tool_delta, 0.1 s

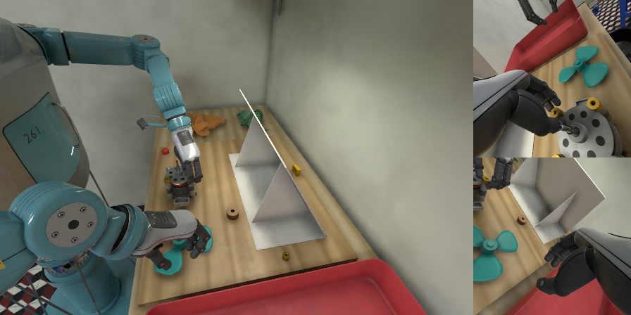R -99 380 221, 0 100 0, 82 0 57, 32, tips 15 23 124, 24 70 125, 6 70 126. L -132 435 495, 0 100 1, -59 -1 81, 21, tips 15 -29 125, 24 -64 125, 7 -64 126. Base. Camera 547, 0 60 80, 100 -1 0

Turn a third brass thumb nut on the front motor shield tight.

R500500500t500500500i500500500m500500500 L500499500500501456501t500500500i500500500m500501500 B500500500
